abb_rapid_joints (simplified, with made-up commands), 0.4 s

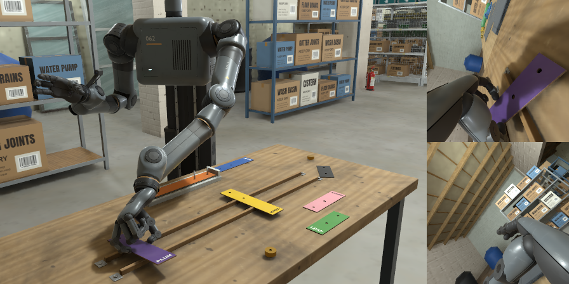R joints -33 14 2 132 -130 -6 -140, 473 -230 364, 86 51 6, 45 -81 36, 96, tips 17 -13 122, 29 106 123, 6 107 125, -18 107 121. L joints 45 9 -49 37 -10 -33 28, 757 115 26, 33 43 -84, -86 50 -9, 26, tips 17 -17 108, 27 -76 109, 6 -44 68, -13 -41 59. Torso joints 801. Base. Camera 1510 458 525, -94 -20 -28, -21 98 -2
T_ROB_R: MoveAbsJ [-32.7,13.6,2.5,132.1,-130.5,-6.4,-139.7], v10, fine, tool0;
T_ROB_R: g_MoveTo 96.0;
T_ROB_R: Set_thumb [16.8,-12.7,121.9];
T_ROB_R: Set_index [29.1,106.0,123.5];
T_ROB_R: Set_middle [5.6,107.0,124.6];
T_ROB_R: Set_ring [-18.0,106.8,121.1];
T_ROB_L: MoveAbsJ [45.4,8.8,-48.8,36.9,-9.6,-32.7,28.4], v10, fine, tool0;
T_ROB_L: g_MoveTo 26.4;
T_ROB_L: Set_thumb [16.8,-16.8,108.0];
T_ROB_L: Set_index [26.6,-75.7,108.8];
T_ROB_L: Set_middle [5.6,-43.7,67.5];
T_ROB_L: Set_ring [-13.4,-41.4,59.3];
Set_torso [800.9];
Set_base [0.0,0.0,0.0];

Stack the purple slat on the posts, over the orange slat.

T_ROB_L: MoveAbsJ [43.4,14.5,-45.2,54.7,-3.2,-44.5,19.1], v200, fine, tool0;
T_ROB_L: g_MoveTo 11.7;
T_ROB_L: Set_thumb [18.6,-28.0,106.0];
T_ROB_L: Set_index [25.6,-64.7,106.1];
T_ROB_L: Set_middle [5.6,-44.8,66.3];
T_ROB_L: Set_ring [-13.2,-40.9,59.7];
Set_base [-0.2,0.0,0.0];
